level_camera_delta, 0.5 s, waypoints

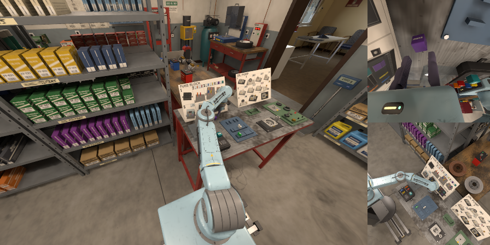R 274 638 761, -9 99 -10, 71 -1 -71, 36. Base. Camera 1581, 0 69 72, 100 0 0

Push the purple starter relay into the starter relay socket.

R499551501502498500500 B500500500
